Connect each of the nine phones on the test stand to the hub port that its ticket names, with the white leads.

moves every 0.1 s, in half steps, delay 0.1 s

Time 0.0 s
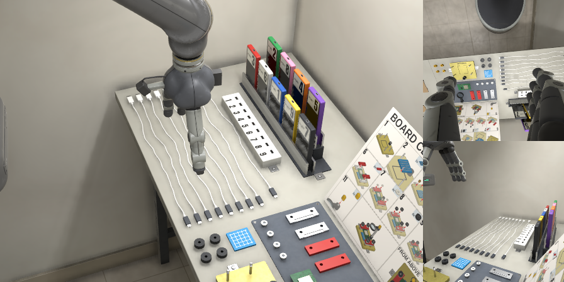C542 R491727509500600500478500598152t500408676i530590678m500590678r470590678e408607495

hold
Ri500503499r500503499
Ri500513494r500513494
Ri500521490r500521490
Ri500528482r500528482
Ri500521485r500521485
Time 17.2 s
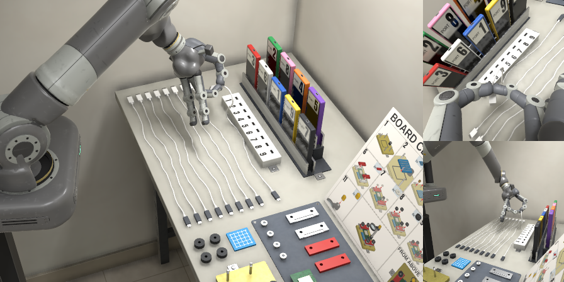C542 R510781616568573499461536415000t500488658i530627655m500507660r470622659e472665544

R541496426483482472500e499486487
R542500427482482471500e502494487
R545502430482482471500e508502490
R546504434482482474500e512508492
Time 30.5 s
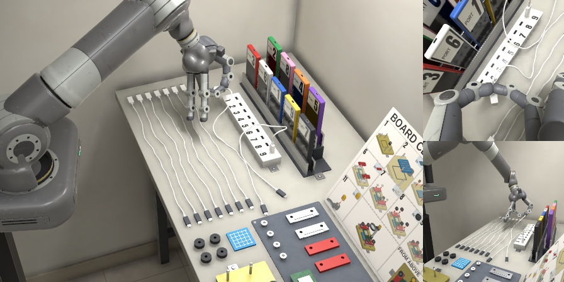C542 R513787624555583493446529421000t500488658i530624657m500507661r470624658e474673549

R547482442486482472500e500478482
R547484439486482472500e498480483
R547486439485482471500e499484484
R547490442483480472500
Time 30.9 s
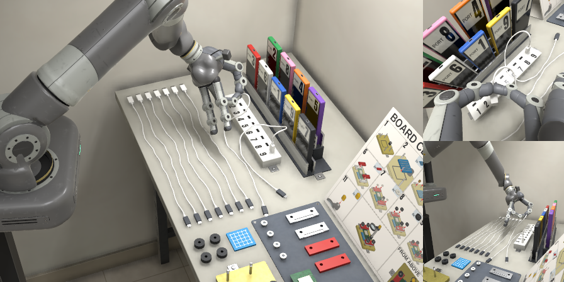C542 R524783611572569494464529411000t500488658i530624657m500507661r470624658e474667544

R547490444484480474500
R547492444484480474500
R544496444484480474500
R542498448484480474500e515512487
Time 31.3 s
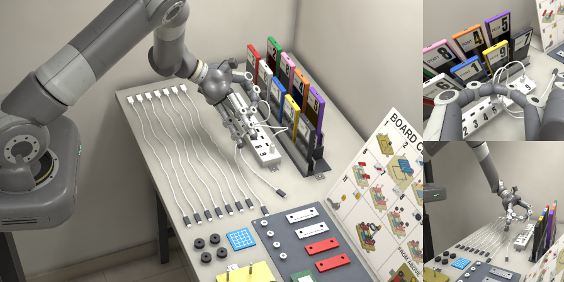C542 R534781598585552499485523404000t500488658i530624657m500507661r470624658e474665541

R538500452486480475500e519516485
R533502456486480475500e518520490
R529504460484478474500
R524508467484478474500
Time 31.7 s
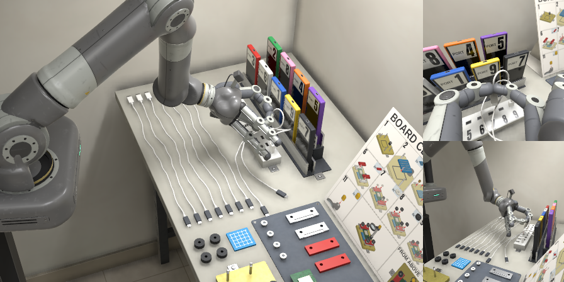C542 R543780588593535508504513401000t500488658i530624657m500507661r470624658e478668537

R517514474486480475500
R500528492491484481500
R485542508494488487500
R478540523496494493500
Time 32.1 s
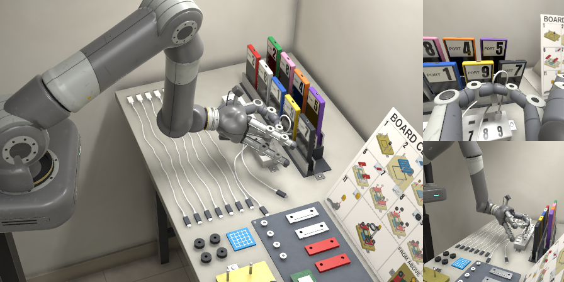C542 R547783583596520520521500402000t500488658i530624657m500507661r470624658e482676538

R479528527
R486512518
hold
R500500500
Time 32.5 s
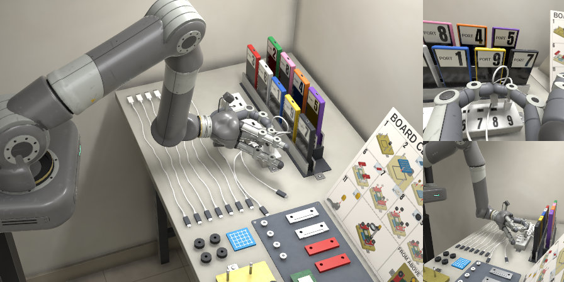C542 R542790588596517523523498403000t500488658i530624657m500507661r470624658e483684543

hold
R500502500
R500512500
R500522500
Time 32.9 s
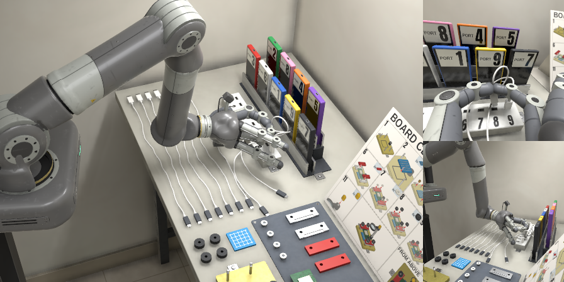C542 R542790588596517522523498403000t500488658i530624657m500507661r470624658e483684543

R501520501
R503512500
R501508499
R501508499501500501500
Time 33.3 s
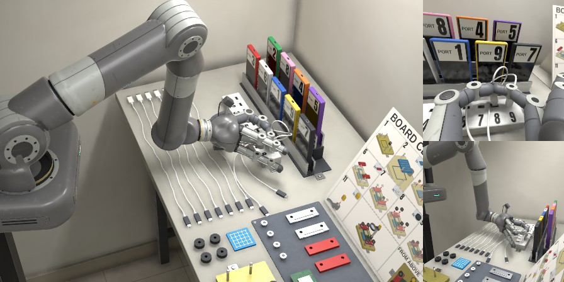C542 R543793588596517522523498403000t500488658i530624657m500507661r470624658e484687544

R501508499
R499512496
R495514491
R491518487
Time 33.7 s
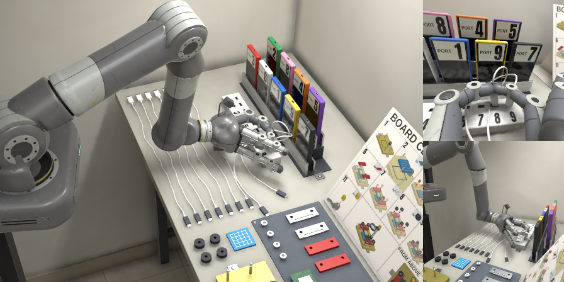C542 R543794588596517523523498403000t500488658i530624657m500507661r470624658e484688544

R488524481
R487528479r500503497
R490532480
R494530487
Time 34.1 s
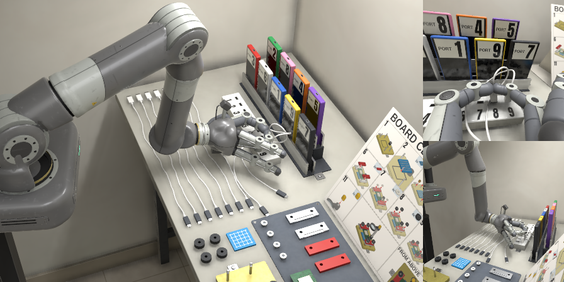C542 R541795586596516523524499403000t500488658i530624657m500507661r470624658e485690544

hold
hold
R499512499t500499499i500501499m500498497r500502498
R501500501t500491500m500512499
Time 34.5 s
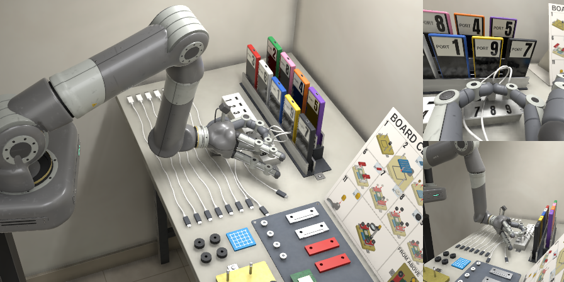C542 R541796585596515523524499403000t500488659i530624657m500507661r470624658e486690544

R503498503t500489499m500514498
R500496503t500489499m500515499r500502498
R496496498t500496499m500505500
Rt500501500m500499501r500502498
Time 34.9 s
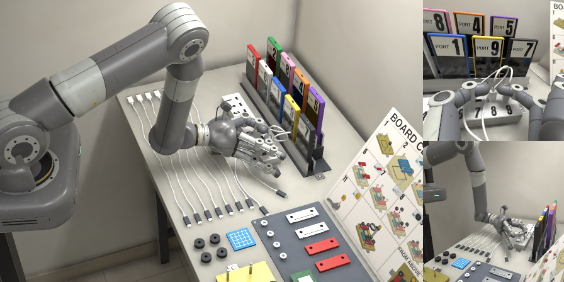C542 R541795586596517523523499403017t500479658i530624658m500519659r470624658e485689543

R499500499
hold
hold
hold
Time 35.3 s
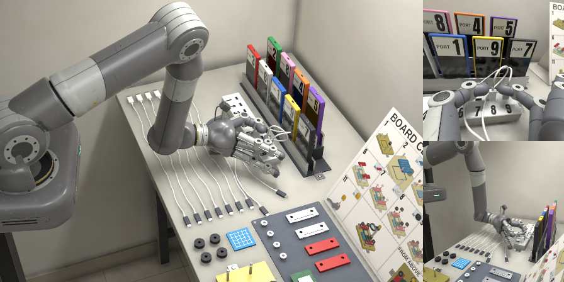C542 R540795586596517523523499403015t500480658i530624658m500518660r470623658e485688543

R477494499
R456488499501502504500
R455486503505510517500
R464486511509514527500
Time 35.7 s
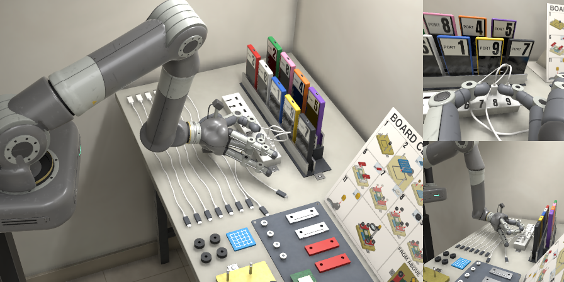C542 R534794585596520521522500402015t500480658i530624658m500518660r470623658e484687544

R467488517510516532500
R465488521508518533500
R466486528508518533500
R467486532508518533500
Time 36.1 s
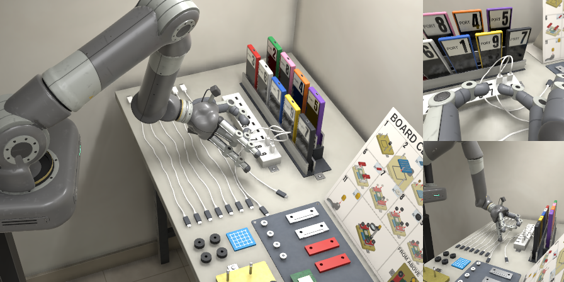C542 R526791589590541511508511401015t500480658i530624658m500518660r470623658e480675541

R469486534508518533500e490464480
R468488537508518533500
R470488541508518533500
R468490545507518532500
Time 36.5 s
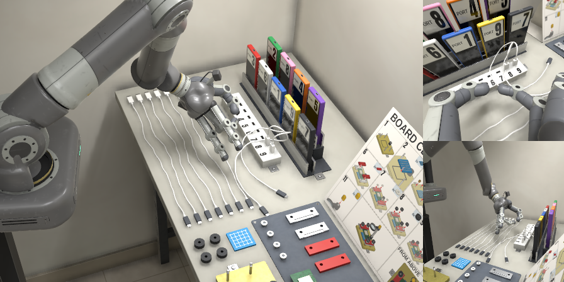C542 R519789597578562503490517402015t500480658i530624658m500518660r470623658e477667538

R468490548507520532500
R468492551507522532500e503506503
R466494555507522532500
R466496555508522530500
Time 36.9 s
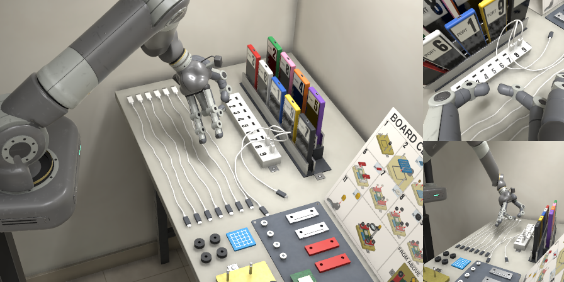C542 R511787608561579495470517406015t500480658i530624658m500518660r470623658e476665538

R463498558507522529500
R463500558507522529500
R464502559509524527500e507534523
R463504560510524526500e507538526
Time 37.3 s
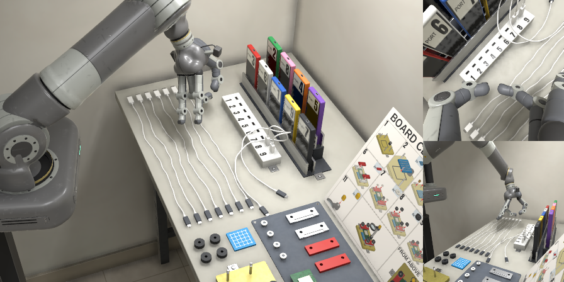C542 R502787621541591491450514414015t500480658i530624658m500518660r470623658e476670543

R464508559510526526500e504540529
R464510559510526526500e503540530
R466512558510526523500e503542527
R466512555512526522500e502540526
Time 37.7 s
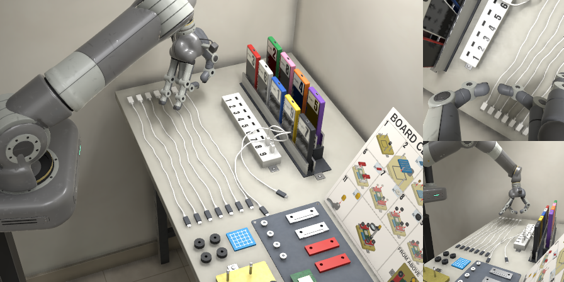C542 R494789634520598491432508427015t500480658i530624658m500518660r470623658e477679550

R468514551513526523500
R472516547513528523500
R475518541514528522500
R478518536514526522500
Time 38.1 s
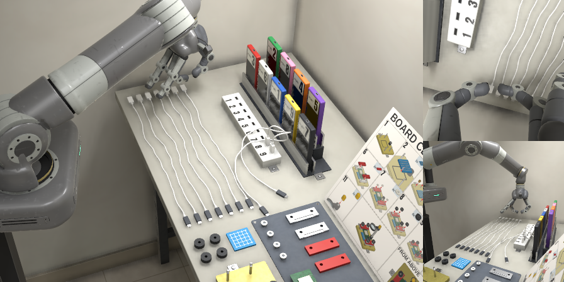C542 R486793646502600497417500444015t500480658i530624658m500518660r470623658e477688555

R483518529514526522500
R489518521515526519500
R495518512513520515500
R495516507509514510500e521524478
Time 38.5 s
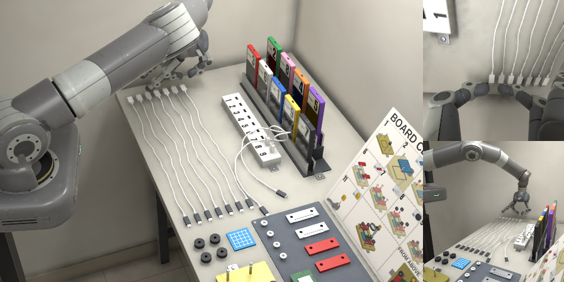C542 R483797652487599509408492461015t500480658i530624658m500518660r470623658e480694554

R497510503
R500504500
hold
hold
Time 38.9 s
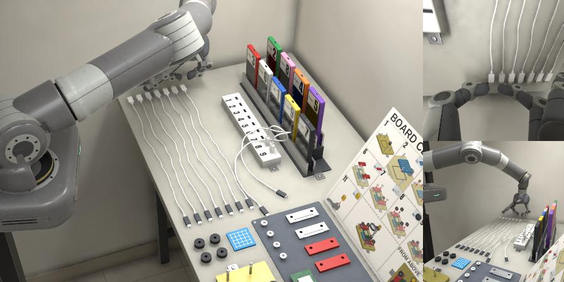C542 R482799653484598512407490465015t500480658i530624658m500518660r470623658e483697552

hold
R508534490
R511566482501500501500
R509562486
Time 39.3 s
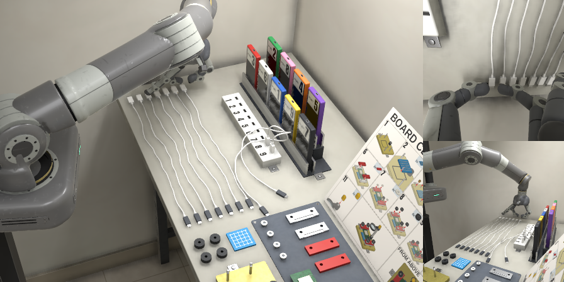C542 R483804651485598512407490465015t500480658i530624658m500518660r470623658e483699552

R503536494
R497516500
hold
hold
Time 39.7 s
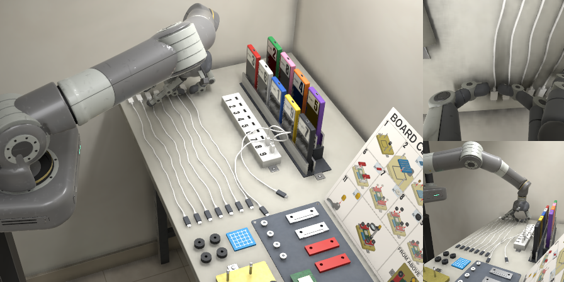C542 R484811650484598513407489465014t500480657i530624658m500518660r470623658e484704551

Rt500503501i500501499m500496500r500502498
Rt500504501m500495500
Rm500495500
Rt500503501m500495500r500502498
